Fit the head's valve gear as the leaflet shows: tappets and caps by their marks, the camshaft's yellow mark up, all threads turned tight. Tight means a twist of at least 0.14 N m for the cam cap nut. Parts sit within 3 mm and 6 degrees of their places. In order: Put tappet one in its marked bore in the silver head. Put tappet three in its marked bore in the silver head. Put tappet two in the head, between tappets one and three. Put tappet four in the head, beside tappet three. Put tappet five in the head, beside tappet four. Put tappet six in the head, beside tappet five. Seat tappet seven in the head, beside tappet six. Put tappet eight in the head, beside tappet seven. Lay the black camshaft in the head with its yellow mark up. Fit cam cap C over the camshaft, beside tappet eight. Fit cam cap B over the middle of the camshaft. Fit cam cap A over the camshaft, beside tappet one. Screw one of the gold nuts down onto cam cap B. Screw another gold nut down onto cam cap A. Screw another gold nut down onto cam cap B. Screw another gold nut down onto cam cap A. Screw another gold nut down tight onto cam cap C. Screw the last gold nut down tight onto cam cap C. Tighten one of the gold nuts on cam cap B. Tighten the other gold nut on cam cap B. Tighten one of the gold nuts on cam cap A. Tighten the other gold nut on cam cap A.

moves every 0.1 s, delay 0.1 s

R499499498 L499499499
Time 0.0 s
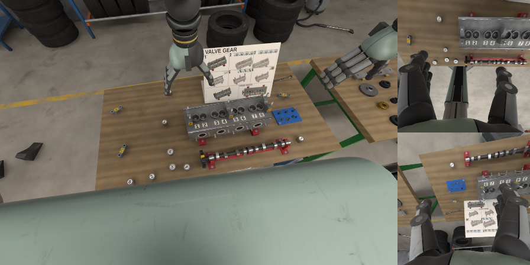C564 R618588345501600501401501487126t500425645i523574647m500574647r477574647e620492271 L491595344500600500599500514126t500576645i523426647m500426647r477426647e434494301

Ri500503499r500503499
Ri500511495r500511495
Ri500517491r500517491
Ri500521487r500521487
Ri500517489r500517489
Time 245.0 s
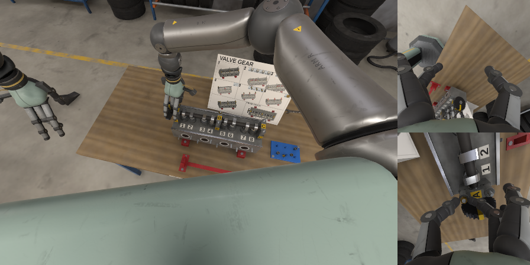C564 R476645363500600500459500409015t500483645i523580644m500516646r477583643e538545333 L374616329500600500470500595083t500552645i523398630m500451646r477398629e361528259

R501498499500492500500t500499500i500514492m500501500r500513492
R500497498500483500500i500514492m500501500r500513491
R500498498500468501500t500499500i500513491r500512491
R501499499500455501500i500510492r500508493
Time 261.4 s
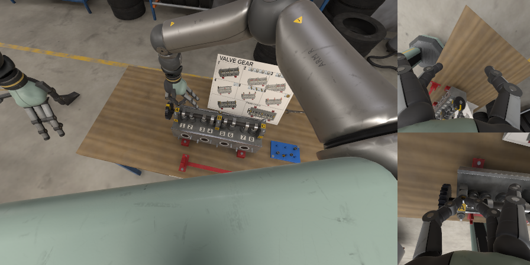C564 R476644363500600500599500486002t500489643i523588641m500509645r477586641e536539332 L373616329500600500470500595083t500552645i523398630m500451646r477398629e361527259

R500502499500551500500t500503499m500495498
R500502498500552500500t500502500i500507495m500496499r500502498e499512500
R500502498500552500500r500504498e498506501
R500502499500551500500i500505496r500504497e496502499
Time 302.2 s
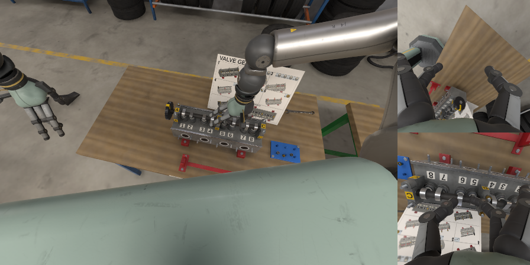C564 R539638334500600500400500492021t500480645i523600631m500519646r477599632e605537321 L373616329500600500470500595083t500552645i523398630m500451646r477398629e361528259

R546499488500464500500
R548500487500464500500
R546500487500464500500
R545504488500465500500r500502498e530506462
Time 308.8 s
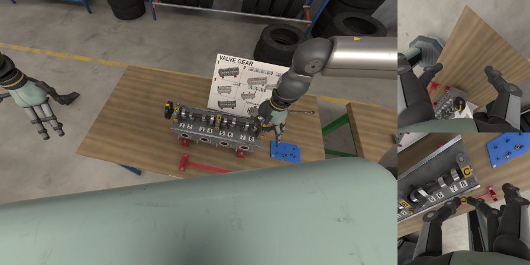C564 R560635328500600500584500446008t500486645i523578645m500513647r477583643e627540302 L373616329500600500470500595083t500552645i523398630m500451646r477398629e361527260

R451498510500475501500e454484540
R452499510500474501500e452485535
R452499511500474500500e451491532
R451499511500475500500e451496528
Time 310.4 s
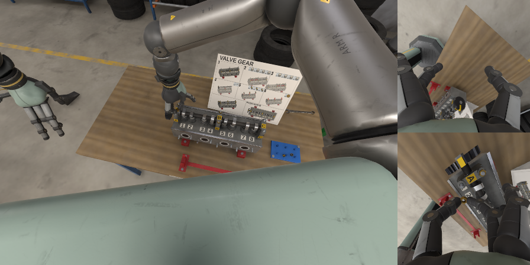C564 R475635348500600500563500577008t500486645i523578645m500513647r477583643e542532332 L374616329500600500470500595083t500552645i523398630m500451646r477398629e361527259

hold
hold
R502499499
hold
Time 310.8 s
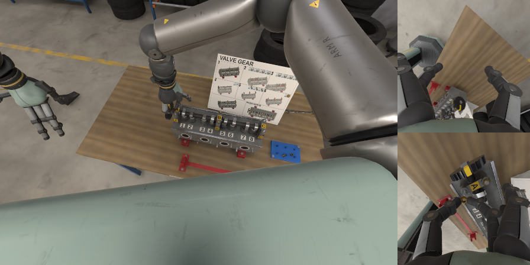C564 R473637349500600501560500580008t500486645i523578645m500513647r477583643e538533332 L374616329500600500470500595083t500552645i523398630m500451646r477398629e361527259

hold
hold
hold
R503500498
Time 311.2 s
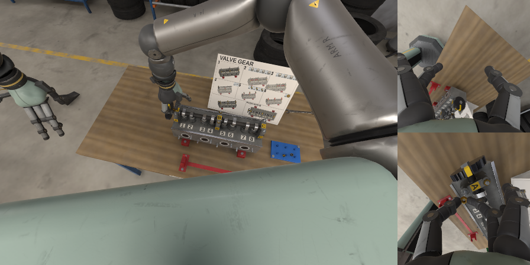C564 R473637349500600501560500580008t500486645i523578645m500513647r477583643e538533332 L374616329500600500470500595083t500552645i523398630m500451646r477398629e361527259

hold
R502499499
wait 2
R501500499
R502502500
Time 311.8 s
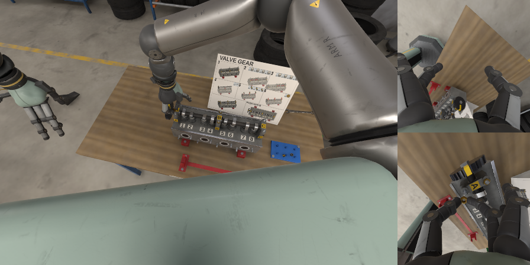C564 R473637349500600501560500580008t500486645i523578645m500513647r477583643e538533332 L374616329500600500470500595083t500552645i523398630m500451646r477398629e361527259

R502504500499500500500
R502505500
R501505500
R501504500
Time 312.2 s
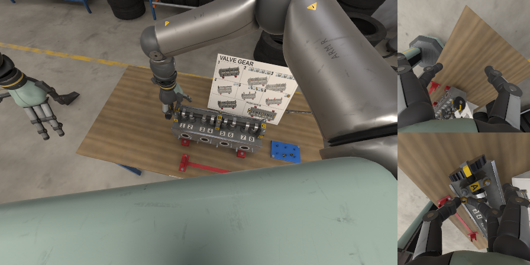C564 R473639349500600500560500580008t500486645i523578645m500513647r477583643e538534332 L374616329500600500470500595083t500552645i523398630m500451646r477398629e361527259

R501504500
R501504500
R502504499
R502504499
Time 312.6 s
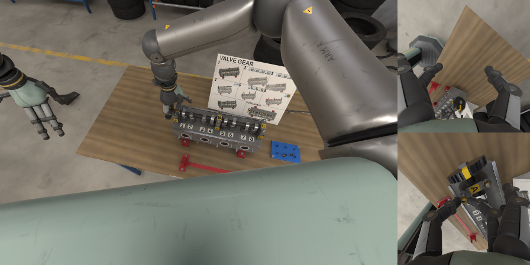C564 R473641350500600500560500580008t500486645i523578645m500513647r477583643e538535332 L374616329500600500470500595083t500552645i523398630m500451646r477398629e361527259

R501504499
R501504499
R501505499
R501505499
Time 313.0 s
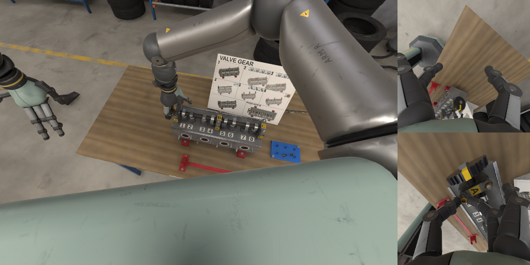C564 R473643350500600500560500580008t500486645i523578645m500513647r477583643e537537332 L374616329500600500470500595083t500552645i523398630m500451646r477398629e361527259

R502503499
hold
hold
R501500499500508500500
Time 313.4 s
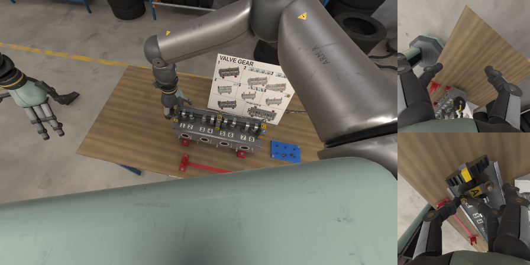C564 R473644350500600500560500580008t500486645i523578645m500513646r477583643e537538332 L373616329500600500470500595083t500552645i523398630m500451646r477398629e361527259

R500500499500518500500
R500500498500532500500
R500500498500544500500
R500500499500550500500
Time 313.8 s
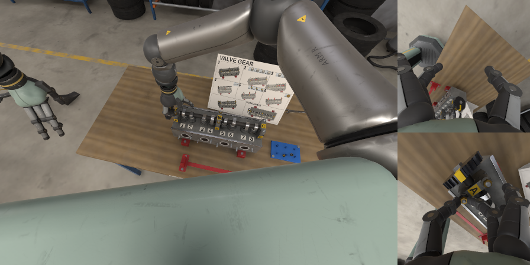C564 R473644350500600500579500561008t500487645i523578645m500513647r477583643e538540333 L373616329500600500470500595083t500552645i523398630m500451646r477398629e361527259

R500500499501552500500e499508500
R500500499501552500500e498502500
R500500499500551500500e498501500
R501500499500551500500e499504500
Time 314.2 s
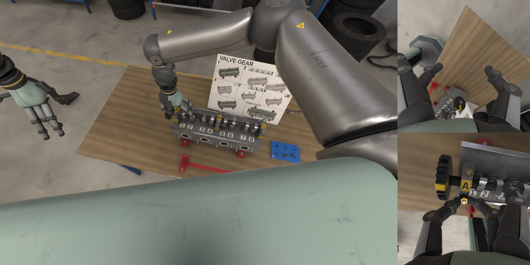C564 R473645350500600500598500481008t500487645i523578645m500513647r477583643e538544333 L373616329500600500470500595083t500552645i523398630m500451646r477398629e361528259

R501500499500551500500e498501500
R501500498500552500500e497500499 Le501498503
R501500498501552500500e497499499
R501499498501551500500e499503500
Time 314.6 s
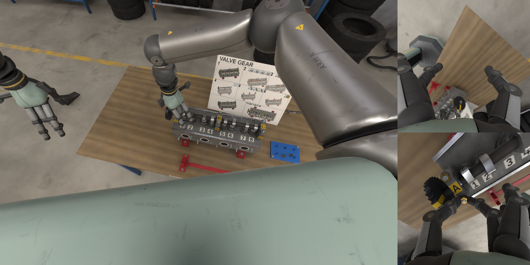C564 R473646350500600500565500424008t500487645i523578645m500513647r477583643e539544333 L373617329500600500470500595083t500552645i523398630m500451646r477398629e361528259

R501500499500551500500e498502500
R501500499500551500500e496499499
R501499498500550500500
R501500498500551500500e499504500
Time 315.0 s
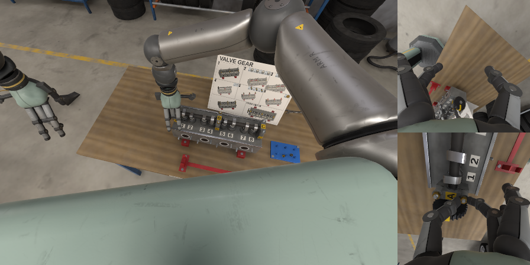C564 R473646350500600500493500400008t500486645i523578645m500512646r477583643e538544333 L373617329500600500470500595083t500552645i523398630m500451646r477398629e361528259

R501500498500551500500e497500499
R501500498500551500500e497498499
R501500498500551500500e497500499
R501500498500551500500e497500499
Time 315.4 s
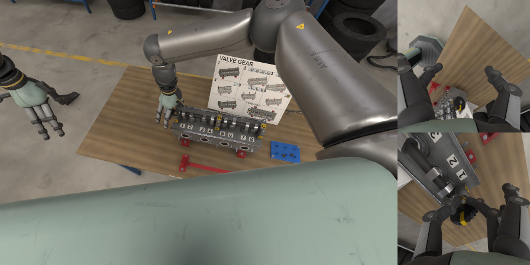C564 R473645350500600500426500433008t500485645i523578645m500512646r477583643e539543333 L373616329500600500470500595083t500552645i523398630m500451646r477398629e361527259

R501500498500551500500t500508497m500493498r500499500
R501499498500550500500e497503500
R501499498500549500500t500506497m500495498e496500499 Le501499503
R500500497500538500500t500502499m500498499r500501500
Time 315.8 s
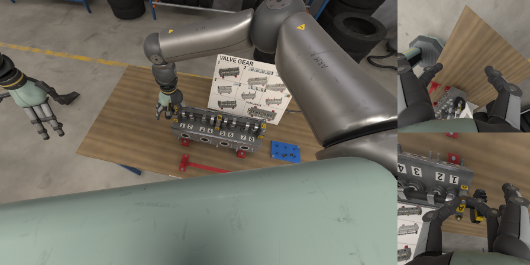C564 R473645350500600500400500502008t500485645i523578645m500512646r477581644e539545333 L373617329500600500470500595083t500552645i523398630m500451646r477398629e361528259

R500499498500524500500t500499500m500500499
R501499499500512500500
Rt500499500m500501500
Rt500499500m500501500
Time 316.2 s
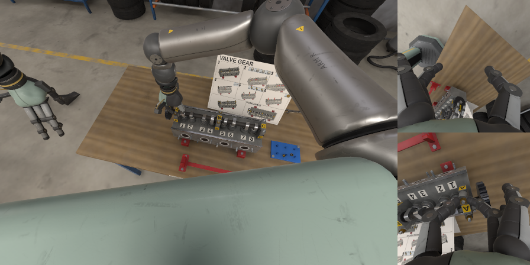C564 R473645350500600500409500542011t500484645i523578645m500513646r477583643e539545333 L373616329500600500470500595083t500552645i523398630m500451646r477398629e361527259

Rt500497500m500503500
R501499499t500495500m500505500
Rt500497500
R501499499500499500500m500505501
R502498500500492500500m500505501
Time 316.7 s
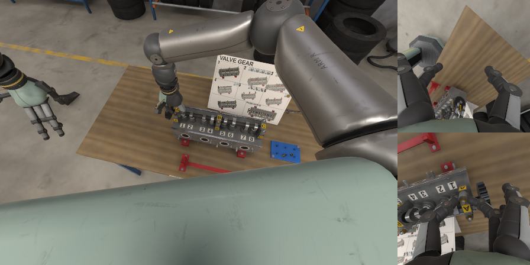C564 R473645350500600500409500542017t500480645i523578645m500515645r477583644e539545333 L373616329500600500470500595083t500552645i523398630m500451646r477398629e361527259

R502496500501483500500e497492499
R502497499500467500500i500502499r500501499e494486498
R502498498500453500500i500513493m500499500r500510494
R502499499500447500500i500514492r500515490
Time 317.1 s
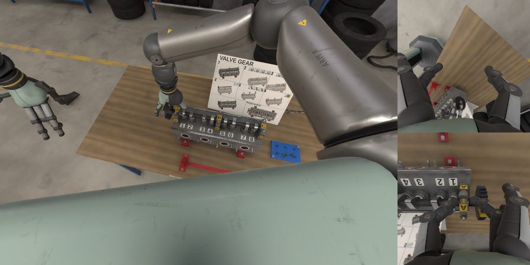C564 R473644350500600500400500506021t500480645i523579645m500519646r477583643e539542333 L373616329500600500470500595083t500552645i523398630m500451646r477398629e361527259

R503499499500446500500i500514492r500515489
R502499499499446500500i500513491r500511491e489483495
R501499499499446500500i500511492r500507494
R501499499500445500500i500507494
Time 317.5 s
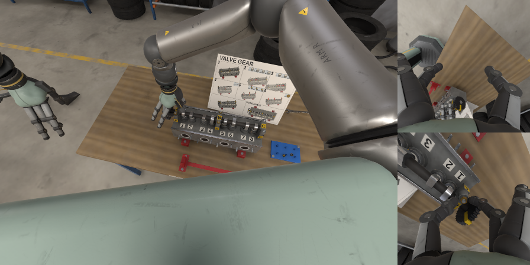C564 R473644350500600500427500432020t500480645i523597634m500518646r477599632e536535332 L373616329500600500470500595083t500552645i523398630m500451646r477398629e361527259

R502499499500446500500r500502498
R502499499500446500500i500502498r500502499
R502499499499445501500i500504497e494494497
R501500499499446501500e498502500
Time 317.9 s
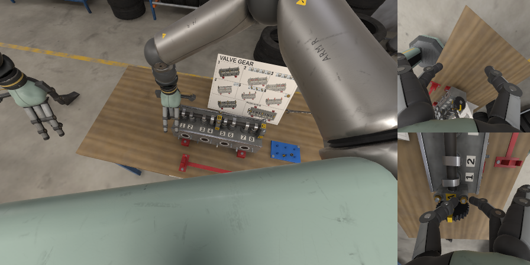C564 R473644350501600500501500400020t500480645i523600632m500518646r477602629e533528329 L374616329500600500470500595083t500552645i523398630m500451646r477398629e361527259

R502500499500446500500i500502498e500505501
R501499499500446500500e500505501
R501499499500445500500e498502500
R501499499500446500500e497500499
